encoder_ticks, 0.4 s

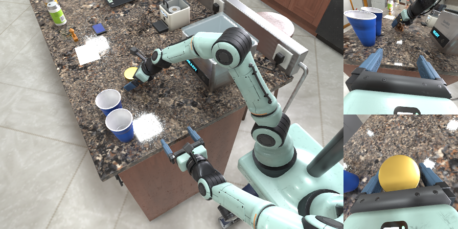R joints 57 8 -5 98 51 13 118, 243 -693 41, 47 -52 -71, -74 -67 0, 94. L joints -30 40 19 112 111 28 18, 231 -316 79, -3 -97 -26, -100 3 0, 94. Torso joints 284. Camera 410 53 811, -24 -52 -82, -87 49 -6
2701,2143,1991,3163,2626,2201,3390,94,1709,2505,2267,3323,3309,2368,2256,94,284

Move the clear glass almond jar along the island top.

2702,2150,1994,3157,2631,2198,3386,94,1709,2505,2267,3323,3309,2368,2256,94,284
